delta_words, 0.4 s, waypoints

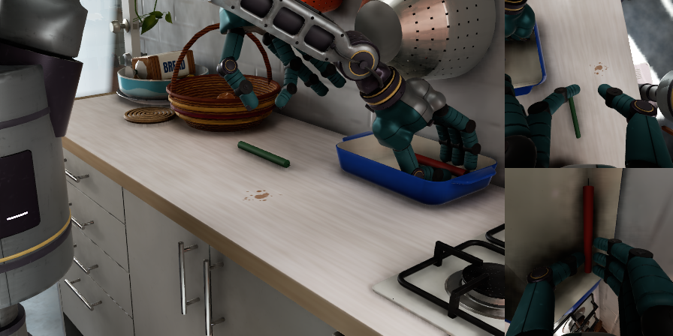R 418 456 1232, 66 72 24, 62 -69 37, 18, tips 0 -24 231, 37 23 235, 0 22 234, -37 21 235. L 28 317 1275, 15 89 -43, -90 -6 -43, 41, tips 0 36 232, 37 -164 207, 0 -33 235, -37 -164 207. Camera 501, 0 35 94, 100 0 0

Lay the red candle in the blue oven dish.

R right 2 up 1 open 17t500488501i500507500m500506500r500507500 L right 0 open 1t500500500i500500500m500501500r500500500
